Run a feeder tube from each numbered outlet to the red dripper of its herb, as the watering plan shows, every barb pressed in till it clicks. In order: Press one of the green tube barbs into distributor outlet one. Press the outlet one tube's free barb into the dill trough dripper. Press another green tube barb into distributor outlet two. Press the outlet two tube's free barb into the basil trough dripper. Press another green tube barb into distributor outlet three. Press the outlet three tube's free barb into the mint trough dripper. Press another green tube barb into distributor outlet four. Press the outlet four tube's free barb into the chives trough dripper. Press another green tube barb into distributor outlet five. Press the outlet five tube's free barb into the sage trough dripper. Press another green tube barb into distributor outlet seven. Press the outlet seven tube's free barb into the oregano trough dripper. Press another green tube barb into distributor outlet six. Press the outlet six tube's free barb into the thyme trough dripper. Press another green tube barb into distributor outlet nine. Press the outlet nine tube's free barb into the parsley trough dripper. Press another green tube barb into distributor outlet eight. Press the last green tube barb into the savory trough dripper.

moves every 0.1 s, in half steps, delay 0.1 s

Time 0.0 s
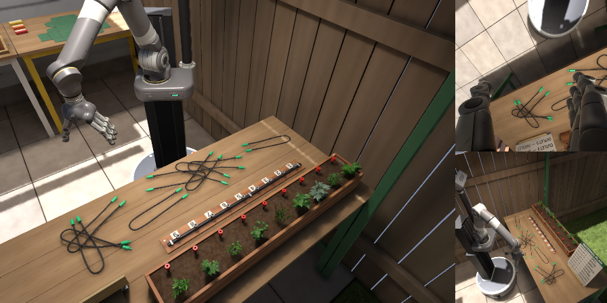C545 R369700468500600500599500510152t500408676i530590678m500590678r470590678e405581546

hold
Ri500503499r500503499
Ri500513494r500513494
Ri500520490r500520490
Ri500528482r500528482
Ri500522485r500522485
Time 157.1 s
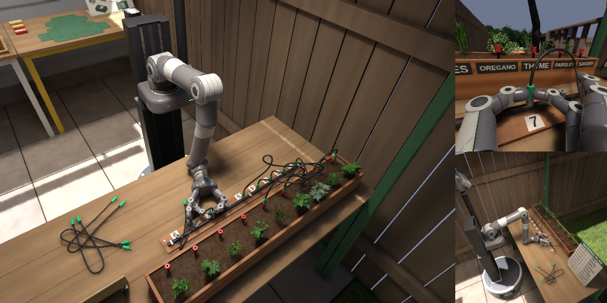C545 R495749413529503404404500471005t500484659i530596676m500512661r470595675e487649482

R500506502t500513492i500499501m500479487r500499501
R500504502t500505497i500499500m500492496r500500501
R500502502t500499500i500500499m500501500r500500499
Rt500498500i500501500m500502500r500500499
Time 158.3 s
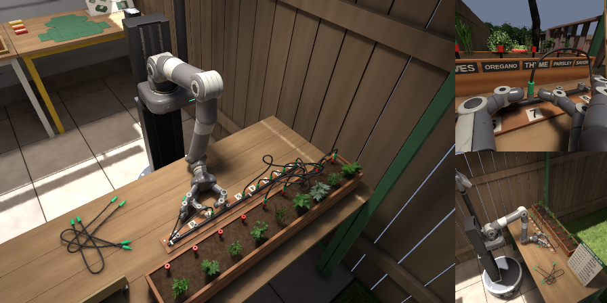C545 R494747420529507404404500471023t500476657i530619662m500522660r470620661e488645484

R515486559523500507500i500505496e515430541
R522480565533500510500
R523478561538500511500i500501499
R505482540533500508500r500501499
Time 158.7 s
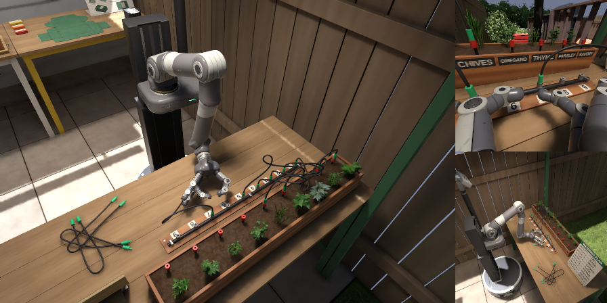C545 R498744434527530409404500471024t500475657i530624658m500522660r470624658e488624494

R486488515528500504500
R474494498530500503500
R467498492536502504500i500502498
R461500491540504505500
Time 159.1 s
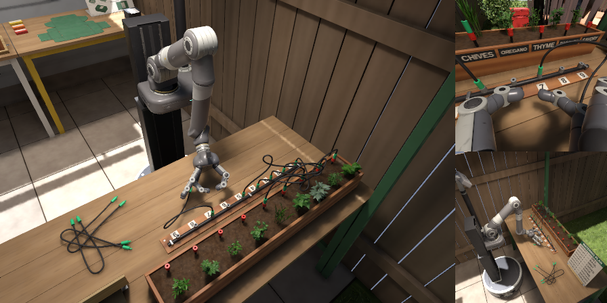C545 R493743435525551418404504473024t500475657i530623659m500522660r470625657e478609499

R459502490540504505500
R457502490539504507500
R454502487539504509500
R453502489539504509500
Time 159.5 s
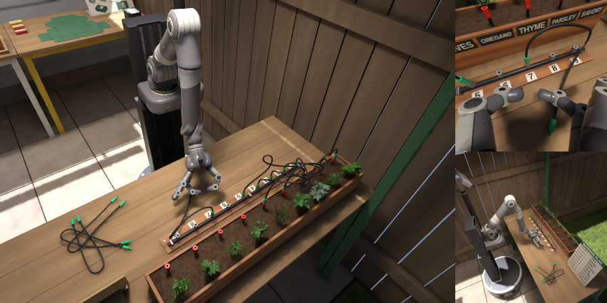C545 R483744433520574435403507478024t500475657i530623659m500522660r470625657e464598504

R453502489538504511500
R455502490538504515500
R459500492537506517500
R461500493537508517500
